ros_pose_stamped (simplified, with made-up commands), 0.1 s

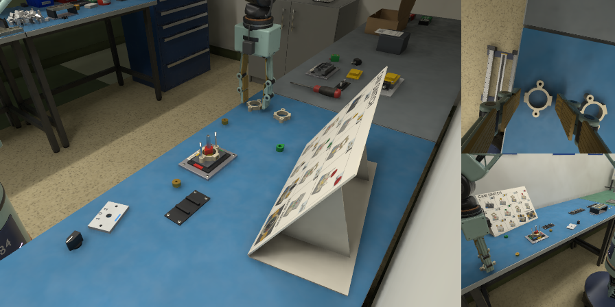R 712 571 35, 0 0 -100, 89 -45 0, 70. Base. Camera 764 -453 553, -11 80 -59, 99 13 -1
pose: {position: {x: 0.7124, y: 0.5708, z: 0.0349}, orientation: {x: -0.851, y: -0.525, z: -0.001, w: 0.001}}
gripper: {position: 0.0702}
base: {forward: 0.0000, left: 0.0000, turn_left: 0.000}

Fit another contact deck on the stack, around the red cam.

pose: {position: {x: 0.7124, y: 0.5708, z: 0.0279}, orientation: {x: -0.851, y: -0.525, z: -0.001, w: 0.000}}
gripper: {position: 0.0501}
base: {forward: 0.0000, left: -0.0002, turn_left: 0.000}
